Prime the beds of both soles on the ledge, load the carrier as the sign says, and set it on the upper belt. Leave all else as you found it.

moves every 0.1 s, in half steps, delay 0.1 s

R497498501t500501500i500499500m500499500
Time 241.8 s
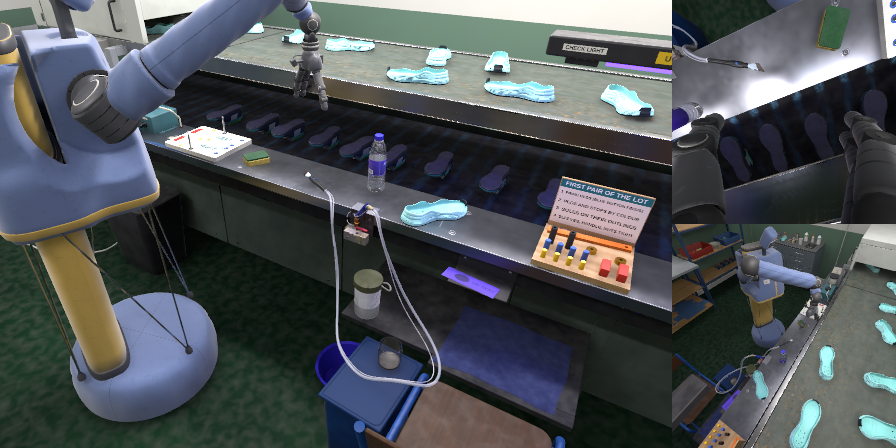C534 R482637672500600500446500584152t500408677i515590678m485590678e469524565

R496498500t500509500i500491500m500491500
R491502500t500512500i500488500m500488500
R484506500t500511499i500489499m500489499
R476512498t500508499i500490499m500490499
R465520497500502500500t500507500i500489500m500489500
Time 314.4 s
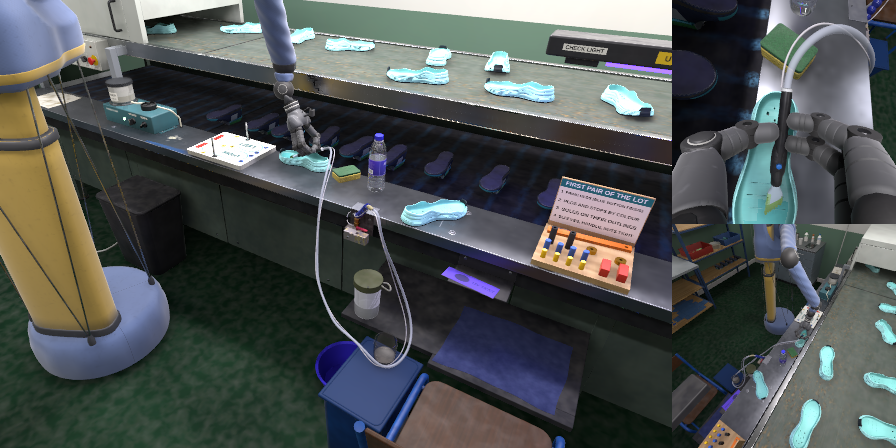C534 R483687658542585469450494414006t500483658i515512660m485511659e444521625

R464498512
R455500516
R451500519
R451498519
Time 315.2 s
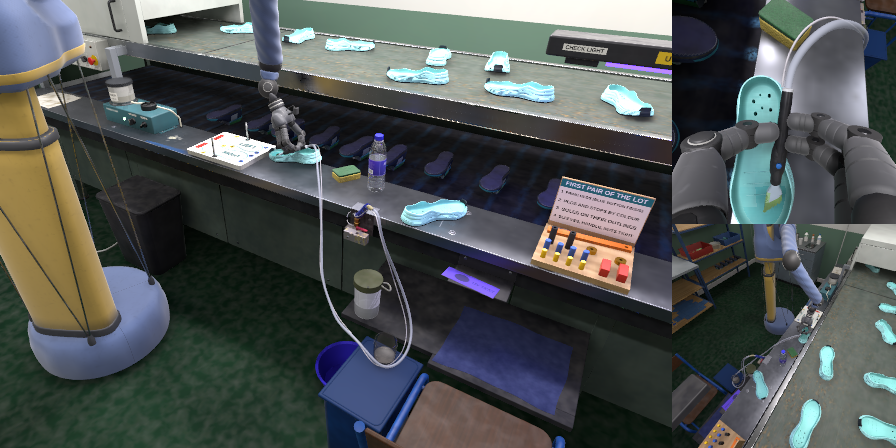C534 R467687665542585470450494414006t500483658i515512660m485512659e443525628

R481494501
hold
R498498499
hold
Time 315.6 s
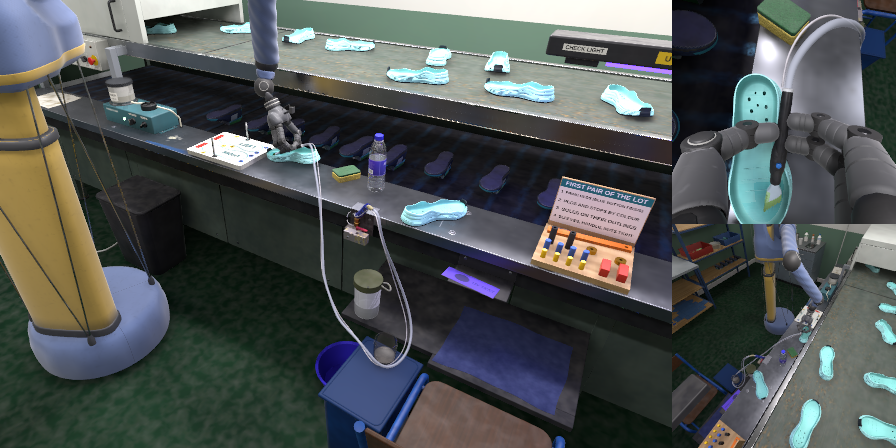C534 R464687666542585470449494414006t500483658i515512660m485511659e443525629

hold
hold
R497490501
R501482503
R509482509
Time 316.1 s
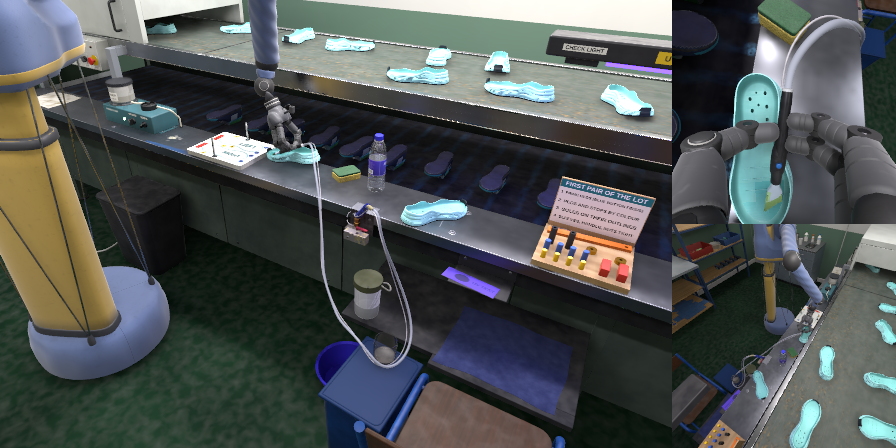C534 R464686666542585470449494414006t500483658i515512659m485512660e443525629

R513488514
R511496513
R508500507500498500500
hold
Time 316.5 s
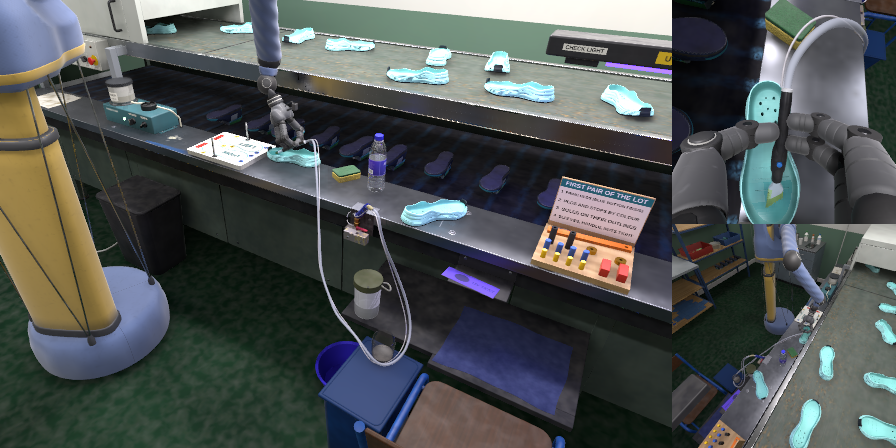C534 R467685669542585469450494414006t500484658i515512659m485512660e443525629

hold
hold
hold
hold
R499498506501494498500
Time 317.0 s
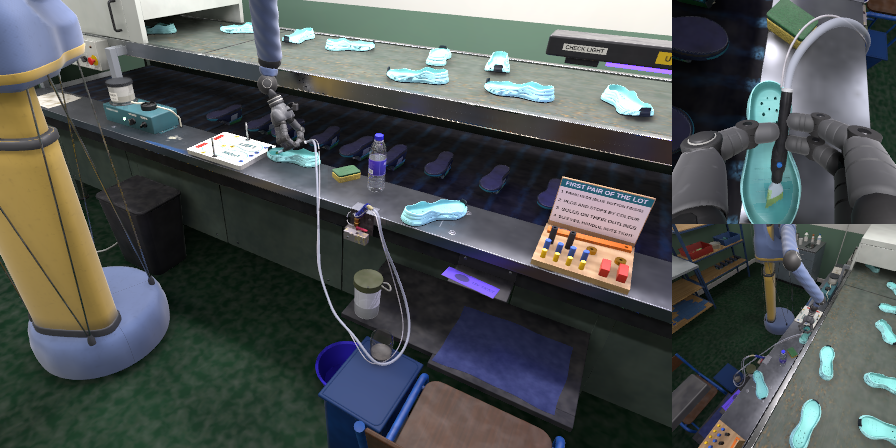C534 R467685669542585470450494414006t500484658i515512659m485512660e443525629

R500502513501488498500
R499506511501490498500
R498508504
R504508500500498500500
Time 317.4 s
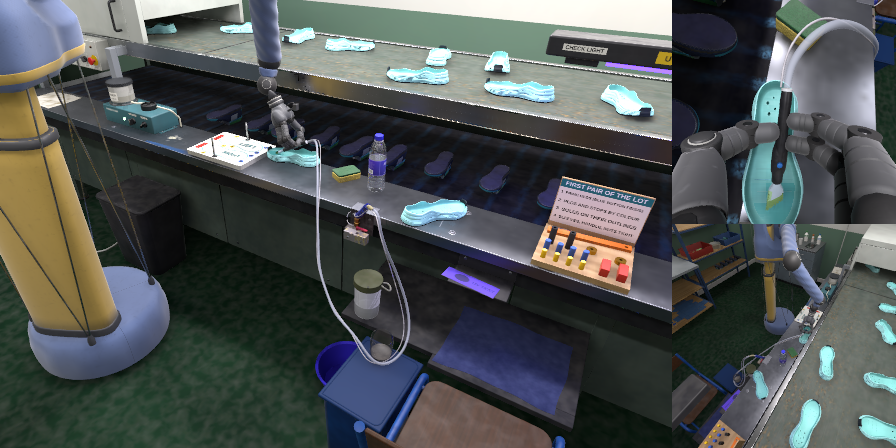C534 R468686671544585473455495411006t500484658i515512659m485512660e443525629

R516506500
R530502496
R541500491
R544498485
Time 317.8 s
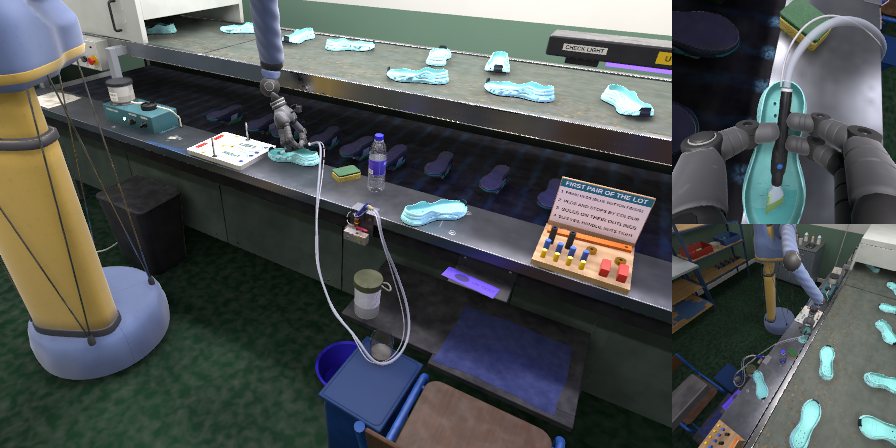C534 R471688671544586473455495411006t500484658i515512659m485512660e443526629

R544496481
R544494478
R543494480
R532496483
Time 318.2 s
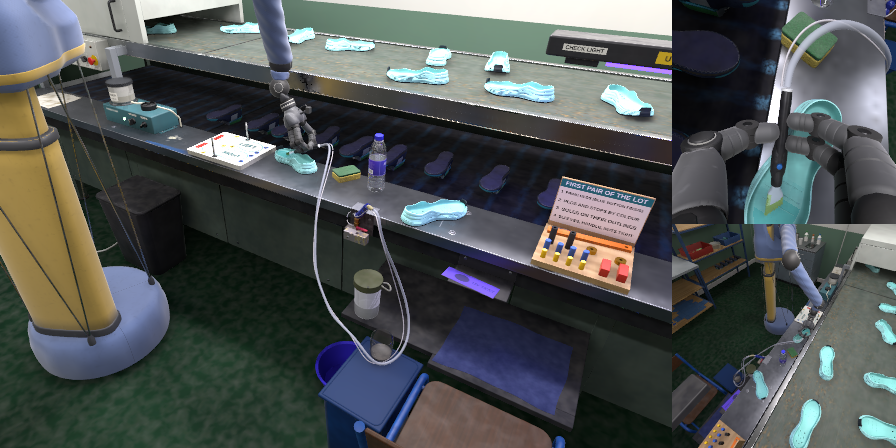C534 R481688667544586473455495411006t500484658i515512660m485512659e443524627

R523496487
R502496496
R484498505
R466500513
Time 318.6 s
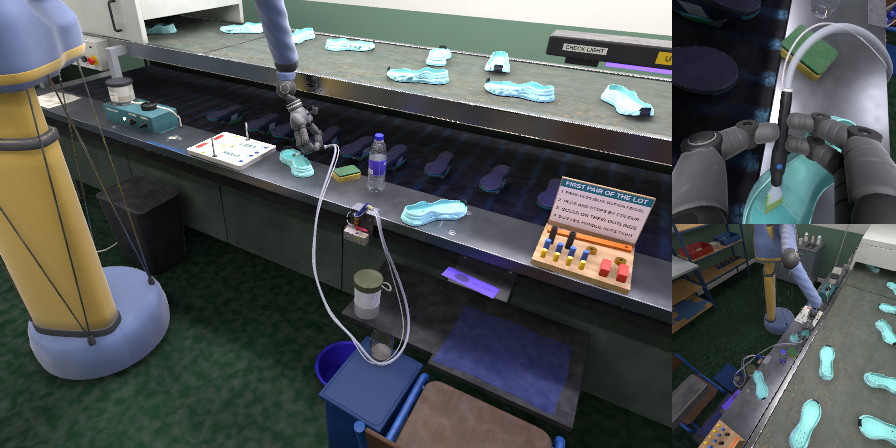C534 R486687665544586473455495411006t500484658i515512660m485512660e443522626

R456500517
R454500518
R452498517
R451496515
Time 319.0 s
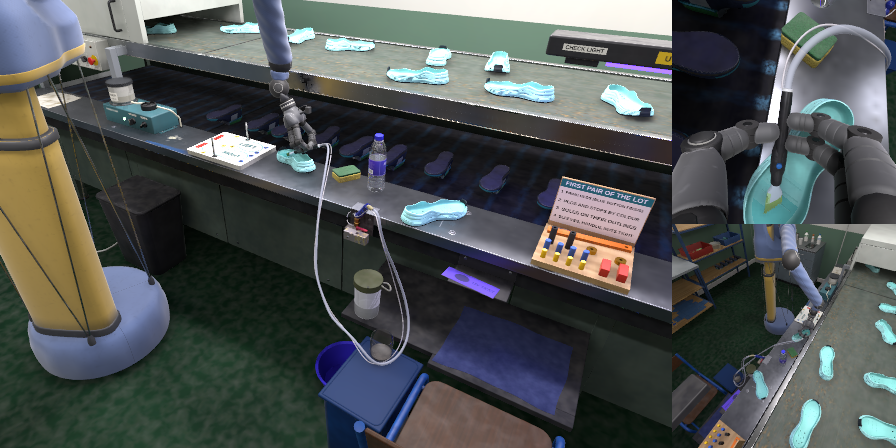C534 R478688668544586473455495411006t500484658i515512660m485512660e443524628

R453496511
R460494506
R470494502
R483496498
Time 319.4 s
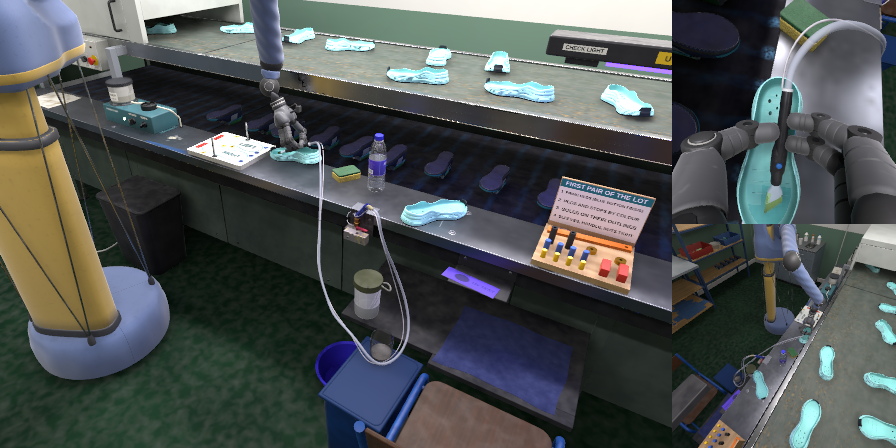C534 R469687671544586473455495411006t500484658i515512660m485512660e443526629

hold
hold
hold
hold
R505498498
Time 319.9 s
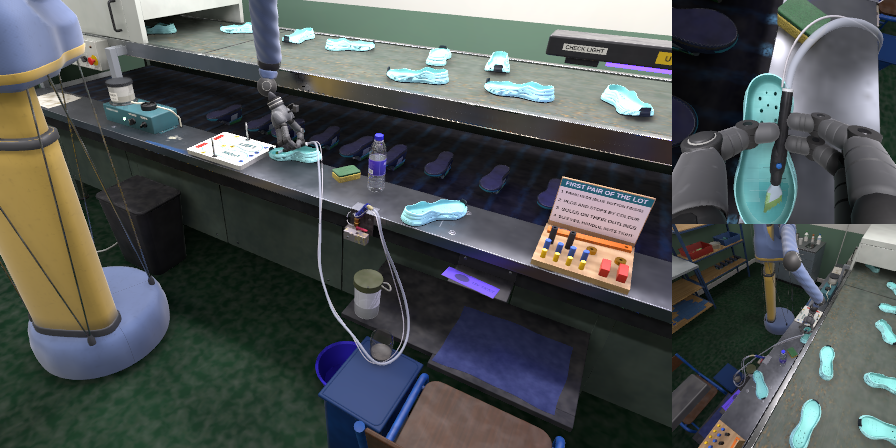C534 R467687671544586473455495411006t500484658i515512660m485512660e443526629

R518498496
R532498492
R542498489499498497500
R544498485
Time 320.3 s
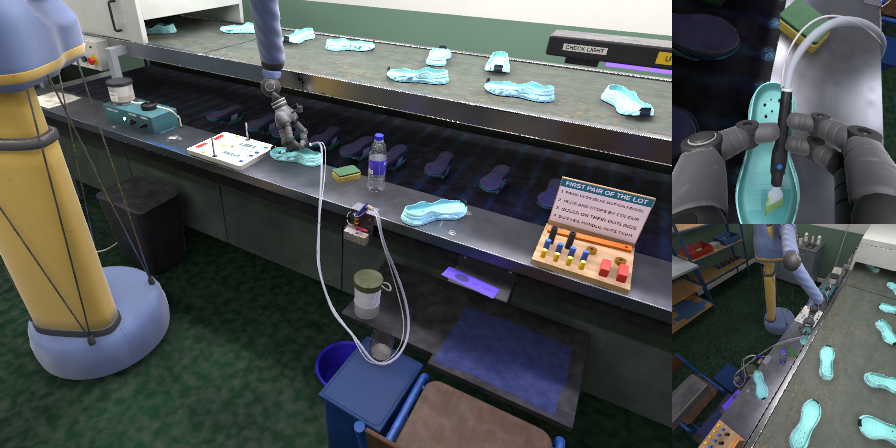C534 R472688670544586473455495411006t500484658i515512660m485512660e443526629

R546496482
R543494480
R540494481
R532496483
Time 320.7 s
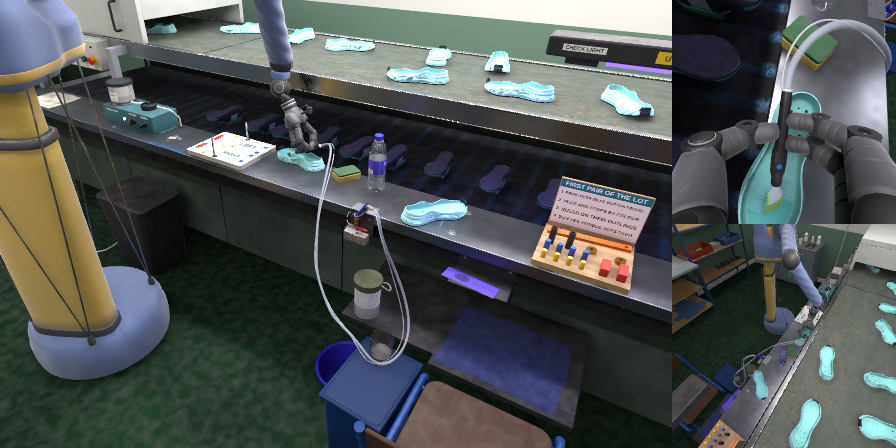C534 R482687667545585473456495411006t500484658i515512660m485512660e443524627

R523496487
R505498496
R484498505
R466498513
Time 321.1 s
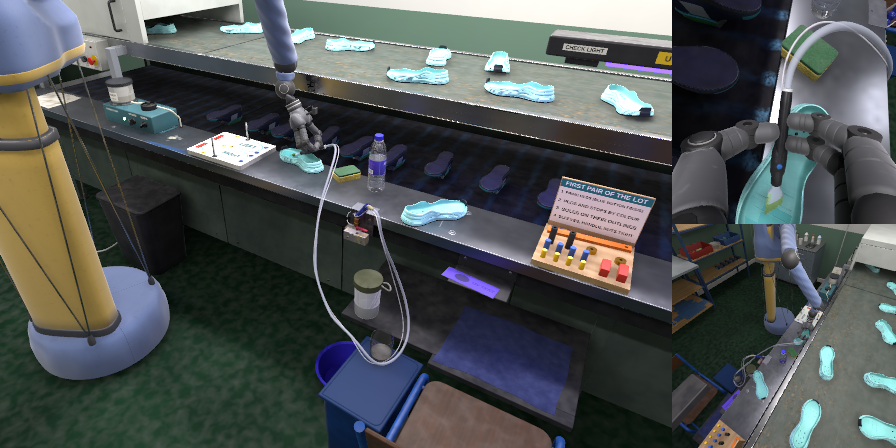C534 R485687665545585473456495411006t500484658i515512660m485512660e443522626

R456500517
R454500518
R451500519
R451498515
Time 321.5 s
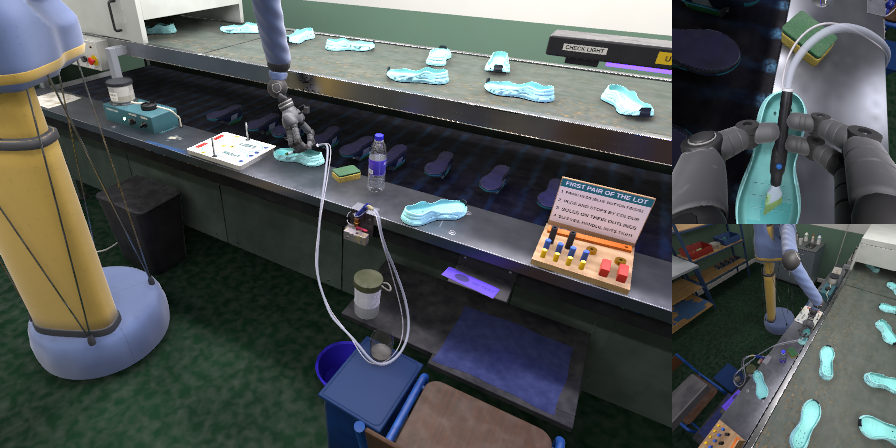C534 R477688669545585473456495410006t500484658i515512660m485512660e443524627

R451496510e499512518
R459494505
R466492504
R479494500
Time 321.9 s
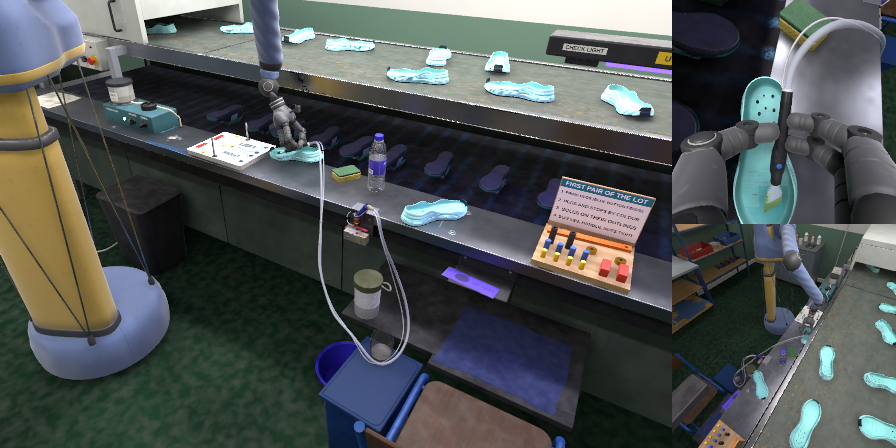C534 R468687671545585474456496411006t500484658i515512660m485512660e443525629

hold
hold
hold
hold
R496488500
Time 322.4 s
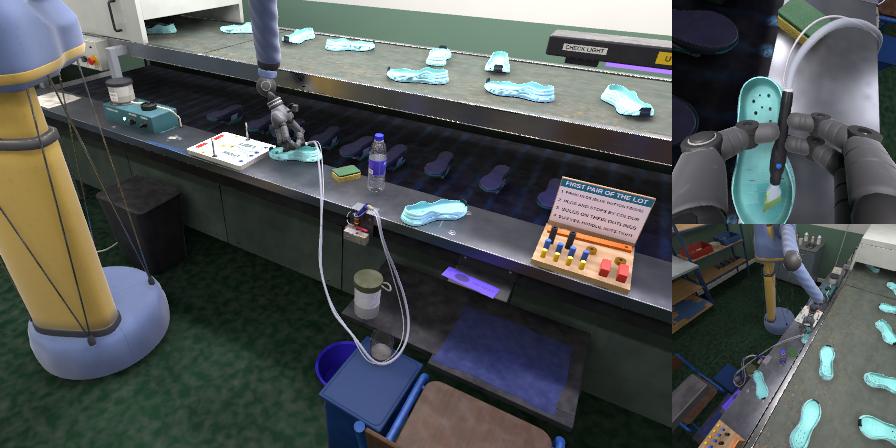C534 R467687671545585473455495411006t500484658i515513660m485512660e443526630

R496478498
R497462485505500498500
R495456468513500498500
R494472449521500495500
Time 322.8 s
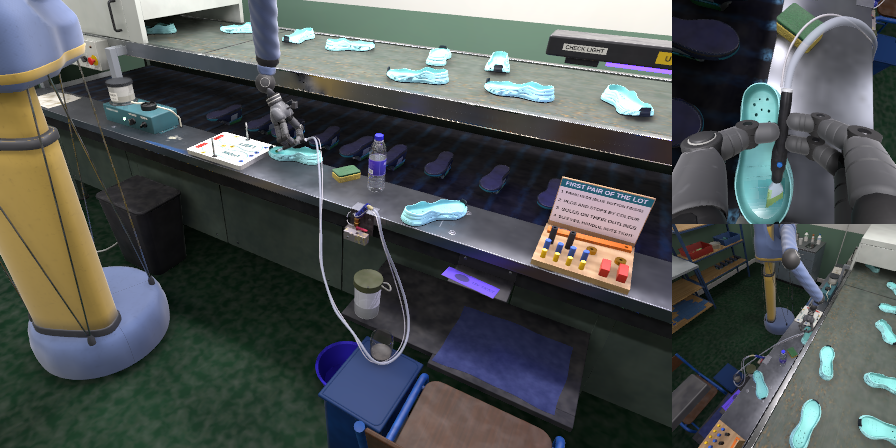C534 R467682669545586475455498411006t500484658i515512659m485512660e444522627

R490492438526502494500
R491502441526502494500
R493502453522502496500
R497500469514500499500
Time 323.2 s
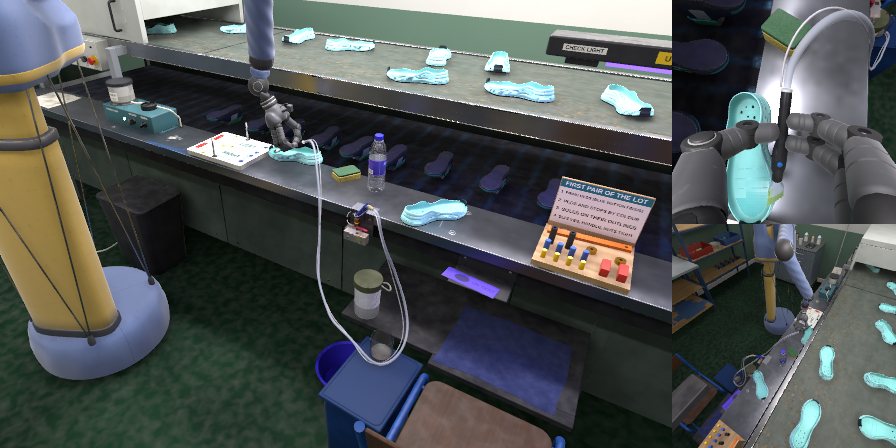C534 R465681658549586489454515412006t500484658i515512659m485512660e443510616

R496498482509500500500m500487493
R496496491
R497496496503500499500
hold
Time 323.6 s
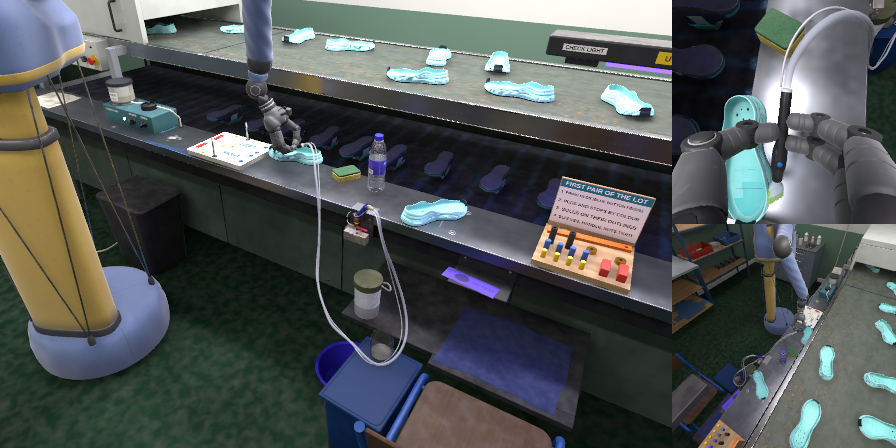C534 R465681655549587494454520414006t500484658i515512659m485512660e443506613

hold
hold
hold
R505500487502504505500
R514502474504508509500
